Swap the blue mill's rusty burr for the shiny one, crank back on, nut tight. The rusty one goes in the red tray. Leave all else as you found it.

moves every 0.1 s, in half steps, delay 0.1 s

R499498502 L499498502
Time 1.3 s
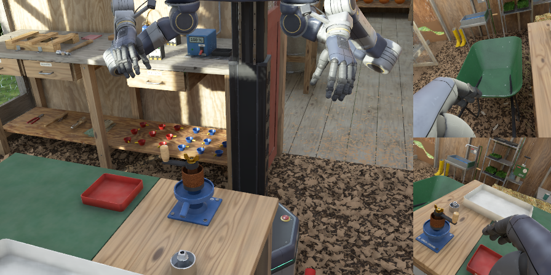C528 R446601555535591476481482403096t515488623i521606624m504606625r487607622l472604602e409619638 L571604505466593489485506599096t515512623i521394624m504394625r487393622l472396602e635606573

hold
R501500502i501500500r500489501l500498501
Ri502500500m501500500r500458494l502476507
Ri502500500m502500500r502437467l506446496
Rm502500500r503451448l507440468
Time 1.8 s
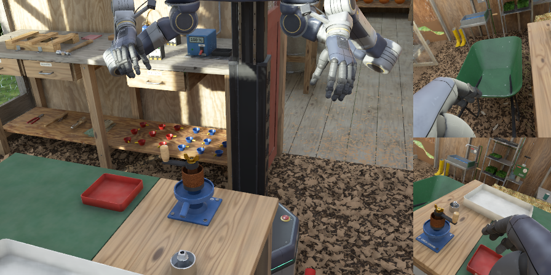C528 R446601555535591476481482403096t515488623i523605624m505606625r487575619l473587608e409619638 L570604505466593489485506599096t515512623i521394624m504394625r487393622l472396602e635606573

Rr502479458l505464455
Rl501490466
L501500502
Rr500500498l500502495
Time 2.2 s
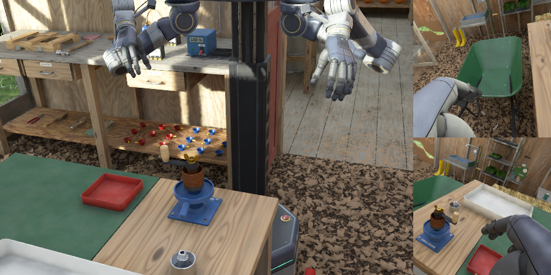C528 R446601555535591476481482403096t515488623i523606624m506606625r490539570l478538564e409619638 L570604505466593489485506599096t515512623i521394624m504394625r487393622l472396602e635606573

Rr500500498l500501497
Rr500500498l501500498 Li501500500r500511501l500502501
Rr500500498 Li502500500m501500500r500542494l502524507
Li502500500m502500500r502563467l506554496
Lr503549448l507560468
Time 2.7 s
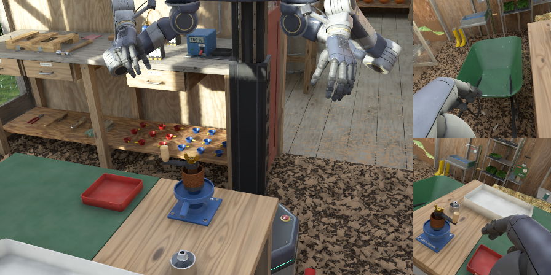C528 R446601555535591476481482403096t515488623i523606624m506606625r490539568l479539560e409619638 L571604505466593489485506599096t515512623i522395624m504394625r487412622l472403606e635606573

Rr500501499 Lr502521458l505536455
Ll501510466
hold
Rt500501500i500498501m500499500 Lt500499500i500502501m500501500r500499495l500499494
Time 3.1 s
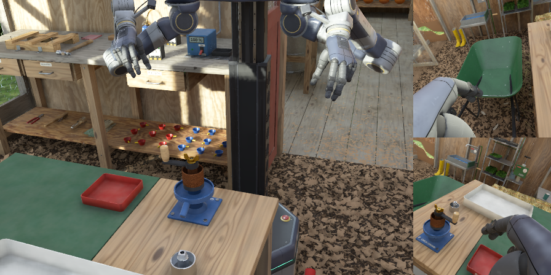C528 R446601555535591476481482403096t515488623i523606624m506606625r490540567l479539560e409619638 L571604505466593489485506599096t515512623i523394624m506394625r490460571l479462566e635606573

R506496500493494502500t500509501i500488501m500491500 L492496506496508501500t500491501i500512501m500509500
R514492495486484505500t500512501i500486501m500488500 L480494513487518501500t500488501i500514501m500512500
R525490492477474508500t500514501i501489500m500488500 L465490522479530501500t500485501i501511500m500512500
R535488486466464512500t500510500i501490499m500488500 L451488529473544501500t500487500i501510500m500512500
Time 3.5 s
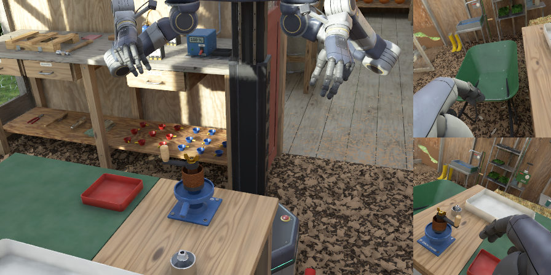C528 R447600554534590474487477404085t515496624i523594626m506598625r490540567l479539560e410621638 L568603506465593487492510599085t515504624i523406626m506402625r490460566l478461560e635608574

R541484484459456514500t500508500i500489500m500488500 L442486532468552502500t500487500i500511500m500512500
R544484483459454516500t500508500i500495500m500488500 L439486534465554501500t500487500i500511500m500512500e487544519
R542486482459456516500t500504500i500495500m500495500 L439486534465554501500t500495500i500505500m500511500e485540517
R538486481459458514500t500504500m500497500 L440486532466554504500t500497500i500505500m500505500
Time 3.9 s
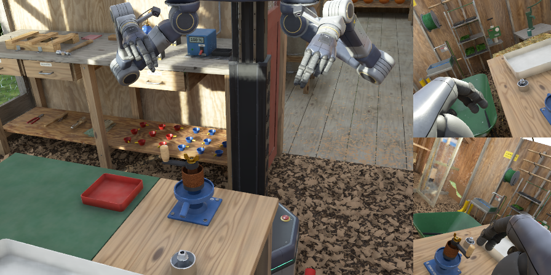C528 R456597550535585460520452415059t515508624i524582625m506583625r490540567l479539560e416629635 L556600512458589480527533590054t515487624i524419626m506417625r490460566l478461560e633617578

R531488485466464512500t500504500 L440484532466554504500t500498500i500504500m500504500
R523492492477474508500t500501500 L440486532465556501500t500497500
R514494495486486505500t500508500i500495500m500495499r500500498l500500499 L440486532465554501500t500497500i500503500m500503500
Rt500501500i500499500m500499500r500500499l500501500 L442486530467550502500t501489499i499506499m500506499r500500498l501500498
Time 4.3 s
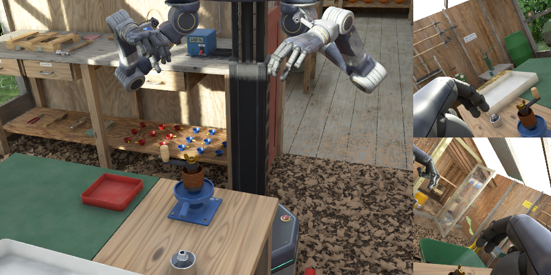C528 R463595545539577450545437437052t515513624i524579625m506580625r490540567l479539560e420633631 L542597519447582478559554560044t515483624i524424626m506424625r490460566l478461560e628625578

Rt500507500i500497500m500497500r500500499l500500499 L454488525473542501500t500499500i500499500m501500500r500501500l501500500
R499500504500500500500t500498500i500502500m500502500r500500501l500500501 L469492517481530501500i500498500r500500501
Ri500502500 L483496510489518501500r500500501l500500501e492498490
Li500499500
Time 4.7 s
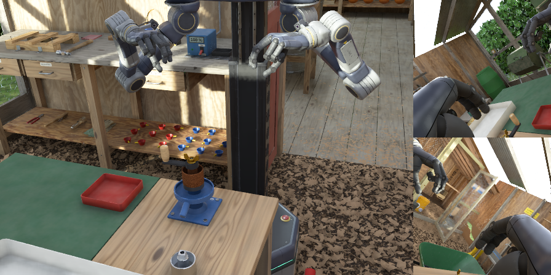C528 R463594545540576449547435440045t515517625i524577625m506577625r490540566l479539559e420634631 L532594524440577479572564527038t515480624i524426626m507426625r490460566l479461559e622628574

hold
L501500502
hold
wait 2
R501498504 L501498504
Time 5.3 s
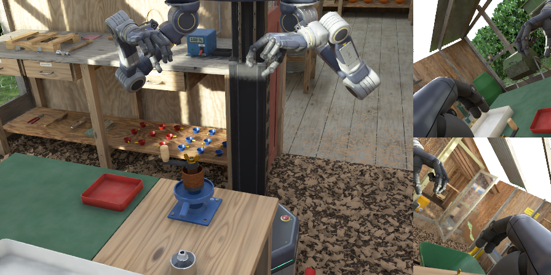C528 R463594545540576449547436440050t515514624i524579625m506579625r490540567l479539560e421634631 L531594524439576480573564524041t515481624i524425626m507425625r490460566l479461560e622628574

hold
hold
hold
R501494502 L499494502
R501480502e494478500 L499480502e499482498
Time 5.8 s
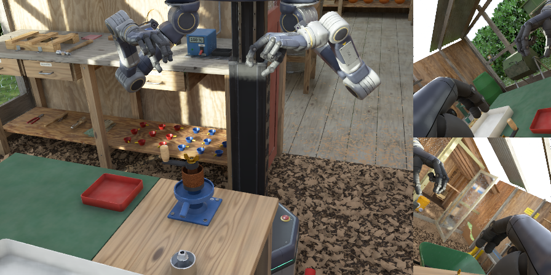C528 R463594545540576449547436440050t515514624i524579625m506579625r490540567l479539560e421634631 L531594525439576480573564524041t515481624i524425626m507425625r490460566l479461560e622628574

R499464502e496460501 L501464502e499464498
R499452504e496452499 L501452504e501454496
R501448504e495452495 L501448504e502452492
R501456502e497456495 L499456502e499458496
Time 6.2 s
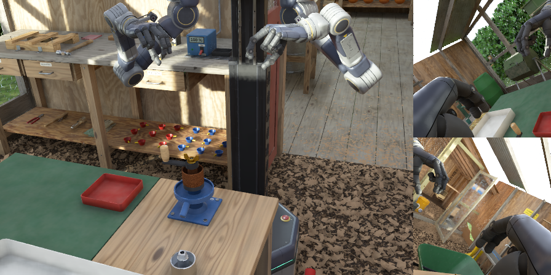C528 R463587545540576449547436440050t515514624i524579625m506579625r490540567l479539560e419626631 L531587525439576480573564524041t515481624i524425626m507425625r490460566l479461560e622621573

R502462501e501460498 L499462502e498462499
R500462500e501460498 L499462502e498462499
R499466502e504466501 L501466502e497466503
R501480504e509478504 L501480502e496478507
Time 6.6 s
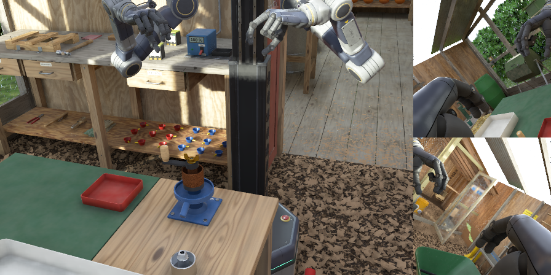C528 R463578545540577449547436440050t515514624i524579625m506579625r490540567l479539560e419617630 L531578525439576480573564524041t515481624i524425626m507425625r490460566l479461560e622612573

hold
hold
hold
hold
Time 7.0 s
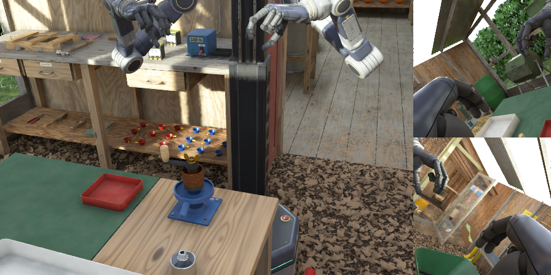C528 R463575545540576449547436440050t515514624i524579625m506579625r490540567l479539560e420615631 L531576525439576480573564524041t515481624i524425626m507425625r490460566l479461560e622609574

hold
B505504502
B515513506
R503500497 B527522510
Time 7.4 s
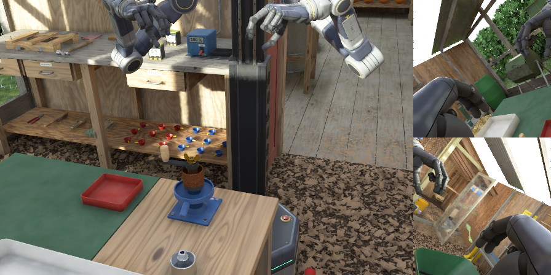C528 R463575545540576449547435440050t515514624i524579625m506579625r490540567l479539560e420614630 L531575524439576480573564524041t515481624i524425626m507425625r490460566l479461560e622609573

B534528513
B533527513
B525521510
B512510505
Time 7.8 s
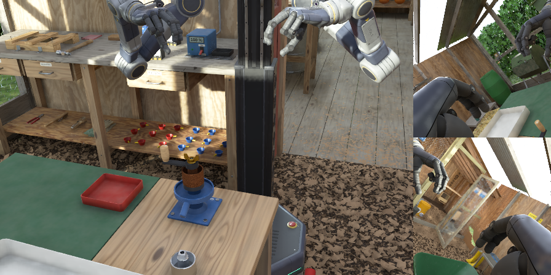C528 R475576525541577451549436441050t515514624i524579625m506579625r490540567l479539560e428614610 L543576507439576478572564527041t515481624i524425626m507425625r490460566l479461560e631609561

hold
B498499499
B500500500
B502501501
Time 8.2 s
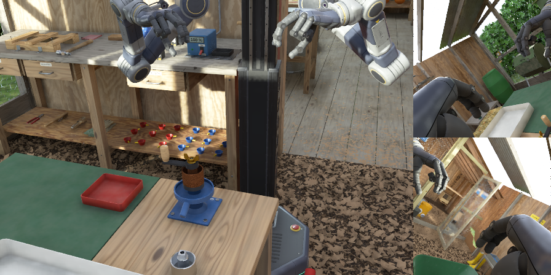C528 R476575524542576451550435442050t515514624i524579625m506579625r490540567l479539560e430615607 L545575506440576477571565527041t515481624i524425626m507425625r490460566l479461560e634609558

B504503502
B505504501
L503500503 B505504501
B505504502
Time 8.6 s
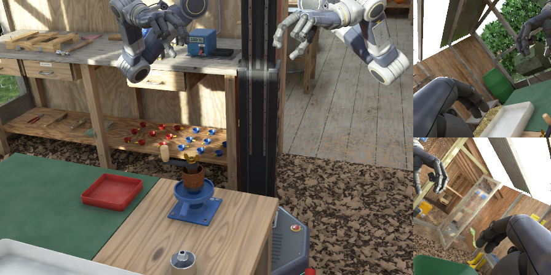C528 R478576519542577451550436442050t515514624i524579625m506579625r490540567l479539560e430614604 L546576502440577477571564528041t515481624i524425626m507425625r490460566l479461560e635609557

B505505502
B506505502
B507505503
B507505503
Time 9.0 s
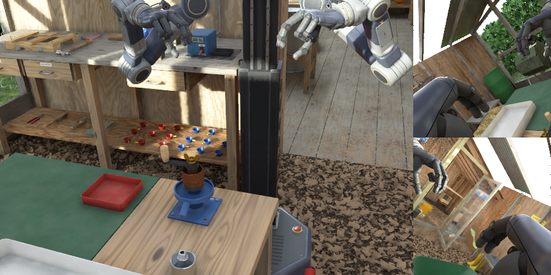C528 R479575518542576451550435443050t515514624i524579625m506579625r490540567l479539560e432614601 L548575501440576476571564528041t515481624i524425626m507425625r490460566l479461560e636609555

B507506503
B508506503
B508506503
B508507503
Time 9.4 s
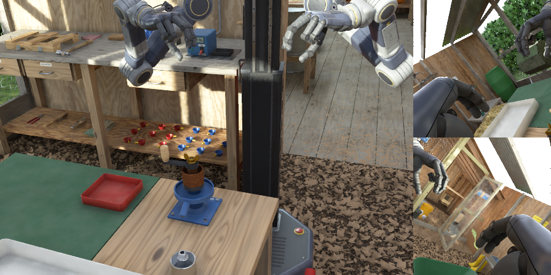C528 R482575513543576452551436443050t515514624i524579625m506579625r490540567l479539560e434614596 L551576497440576476571564529041t515481624i524425626m507425625r490460566l479461560e639609552

B508507503
B508507503
B508507503
B508507503
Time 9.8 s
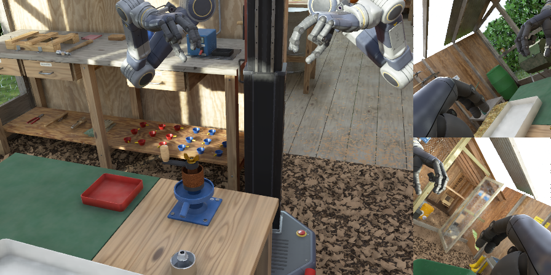C528 R485575508543576452551436443050t515514624i524579625m506579625r490540567l479539560e436614591 L554576493440576476571564529041t515481624i524425626m507425625r490460566l479461560e641609548

B508506503
B508506503
B508506503
B507506503
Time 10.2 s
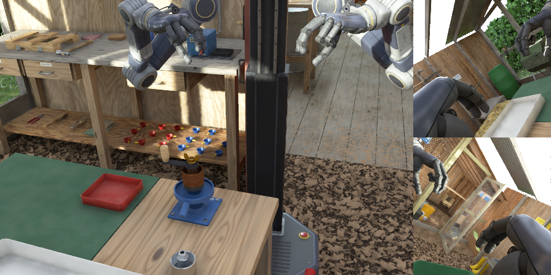C528 R488575504544576453552436444050t515514624i524579625m506579625r490540567l479539560e438614586 L558576489441576475570564530041t515481624i524425626m507425625r490460566l479461560e644609545

B507506503
B506505503
B506505502
B506505502
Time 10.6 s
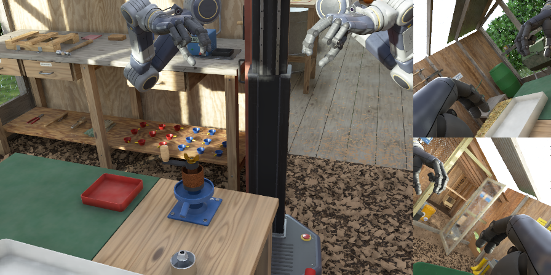C528 R491575499544576453552436444050t515514624i524579625m506579625r490540567l479539560e440614581 L561576485441576474570564531041t515481624i524425626m507425625r490460566l479461560e647609543

B505504502
B504503502
B504503501
B503503501
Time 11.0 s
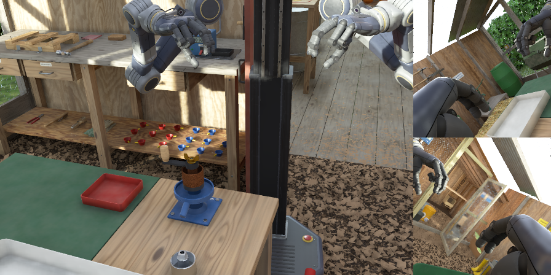C528 R493575496544576453553436445050t515514624i524579625m506579625r490540567l479539560e442614578 L563576483441576474570564531041t515481624i524425626m507425625r490460566l479461560e648609541

B502502501
hold
B501501500
hold
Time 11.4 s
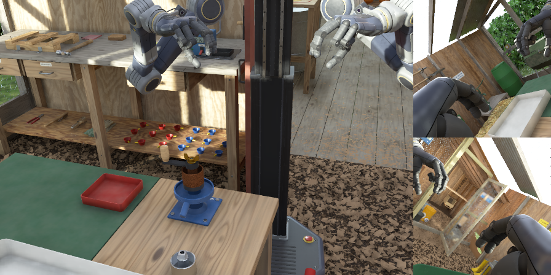C528 R494575495545576453553436445050t515514624i524579625m506579625r490540567l479539560e443614577 L564576482441576474570564531041t515481624i524425626m507425625r490460566l479461560e649609540

hold
hold
hold
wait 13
R503516480497506497500 L483516487498492501500
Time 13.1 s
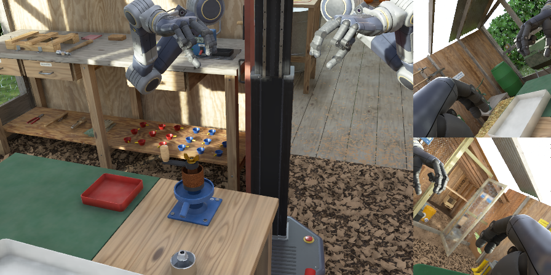C528 R494575495545576453553436445050t515514624i524579625m506579625r490540567l479539560e443614576 L564576482441576474570564531041t515481624i524425626m507425625r490460566l479461560e649609540

R507538458495516497500 L462534471497484503500
R505566441493524494500 L438554459496474507500
R498586437497530495500 L421570453494468509500
R492588452519532507500 L409578460494472507500
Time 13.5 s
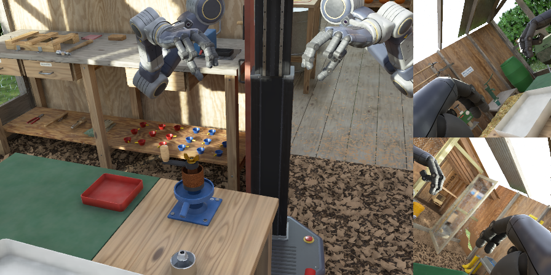C528 R495583486541574446545432442050t515514624i524579625m506579625r490540567l479539560e450621578 L556583475443574466564567538041t515481624i524425626m507425625r490460566l479461560e644615540

R487582472542532519500 L403578468497480503500
R478580490554532524500e463462466 L400580480501492498500
R471584499556530523500 L399582490503504495500
R468586504554530522500 L401582499503508495500
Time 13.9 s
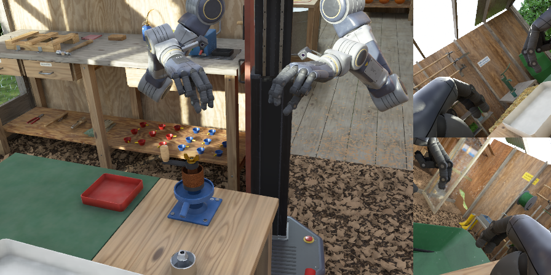C528 R491603479521589461534455417050t515514624i524579625m506579625r490540567l479539560e450621575 L535600467446573457557569545041t515481624i524425626m507425625r490460566l479461560e629625540

R471582507550528521500 L408576505503506495500
R477564508539522518500 L428558508503504495500
R484542506526514513500 L452538508503504497500
R493520504514508508500 L478520507
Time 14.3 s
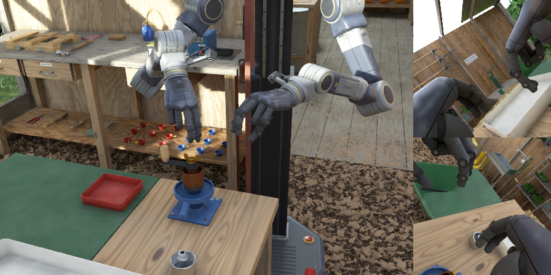C528 R484621481503600494519493402050t515514624i524579625m506579625r490540567l479539560e447615568 L516616468448576462562565544041t515481624i524425626m507425625r490460566l479461560e618627537

hold
hold
hold
hold
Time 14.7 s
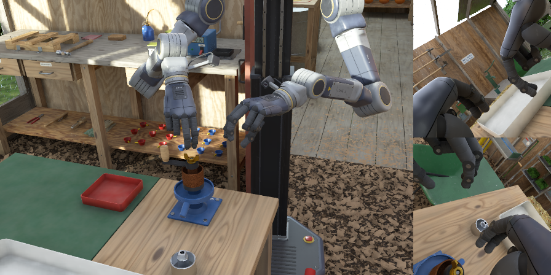C528 R482624482499600500516500401050t515514624i524579625m506579625r490540567l479539560e447614566 L512619469448577463563564544041t515481624i524425626m507425625r490460566l479461560e617628536

hold
hold
R503500503 L502498501
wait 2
R502498501
hold
R501508502t500506500i500495500m500496500
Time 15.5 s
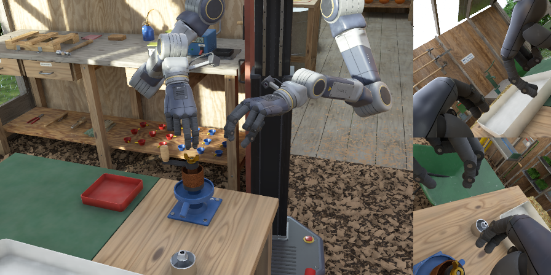C528 R483624482499600500516500401050t515514624i524579625m506579625r490540567l479539560e447614566 L513619468448577463563564544041t515481624i524425626m507425625r490460566l479461560e617627536

R501528504
R503542505501498498500i500495500m500496500e508520523
R503542505t500504500i500495500m500496500e508518523
R501536504t500504500i500495500m500496500e510516519
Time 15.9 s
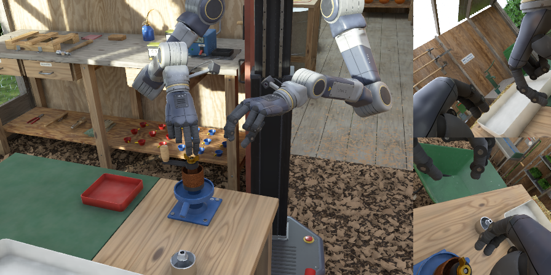C528 R483631482500600500517500401039t515520625i524573625m506575625r490540567l479539560e449617569 L513619468448577463563564544041t515481624i524425626m507425625r490460566l479461560e617627536

R501528504t500504500i500495500m500496500e509514515
R501522502t500505500i500495500m500496500
R502518501t500505500i500495500m500496500
R501514502t500505500i500495500m500496500
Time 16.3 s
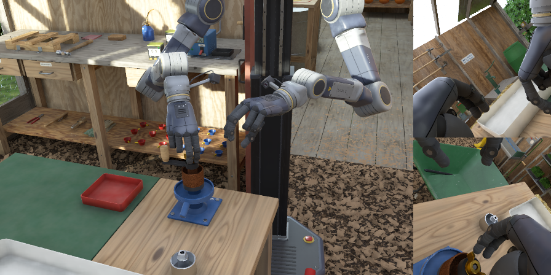C528 R483637482500600500517500401028t515525625i524567625m506570625r490540567l479539560e450620572 L513619468448577463563564544041t515481624i524425626m507425625r490460566l479461560e617627536

Rt500505500i500495500m500496500
Rt500505500i500495500m500496500
Rt500505500i500495500m500496500
Rt500503500i500499500m500496500
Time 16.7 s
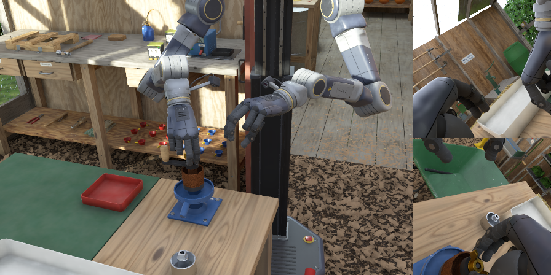C528 R483639483500600500517500401017t515531625i524561626m506564625r490540567l479539560e451621573 L513619468448577463563564544041t515481624i524425626m507425625r490460566l479461560e617627536

Rt500500499m500496500
Rm500496500
Rm500496500
R501498502498486499500m500496500
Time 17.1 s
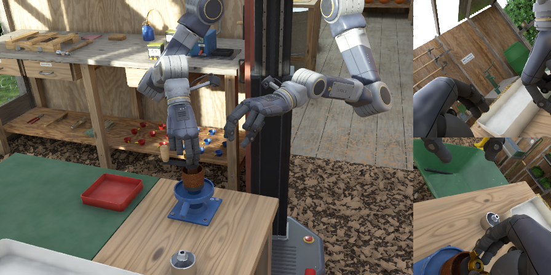C528 R483639483500600500517500401015t515531624i524561626m506560625r490540567l479539560e451621573 L513619468448577463563564544041t515481624i524425626m507425625r490460566l479461560e617627536

R501498502500462500500i499498500m501500500
R501500502500446500500t500511497i499493498m500496498r500500498l500500498
R501500502500442500500t501522493i498487496m500492496r500500497l501500497
R503500503500440500500t502528489i498483493m499489494r500500497
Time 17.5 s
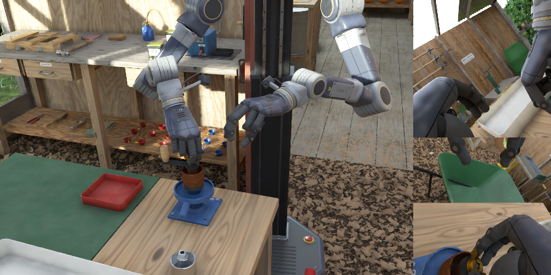C528 R483639482500600500545500411014t516531624i524562626m506558625r490540565l478539559e449619573 L513619468448577463563564544041t515481624i524425626m507425625r490460566l479461560e617627536

R505498505500438500500r500500497l501501497
R506498508500438500500t498526489i497482493m499491495r500500497e483468469
R506500508500438500500t497525490r500500497l500500498e487466463
R506498508500452500500m500492496r500500497l500500498
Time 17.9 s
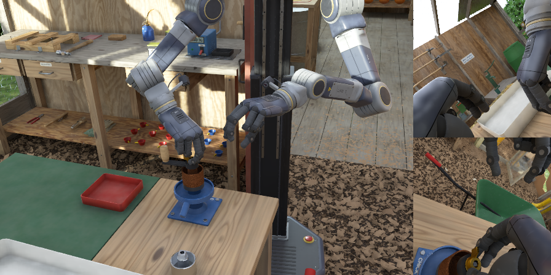C528 R482639482500600499579500439012t519533624i523563626m505556624r490540562l479540555e445613568 L512619468448577463563564544041t515481624i524425626m507425625r490460566l479461560e617627536

R504498507502476499500
Ri499486495m500489495r500501497l500501498
hold
R503500505
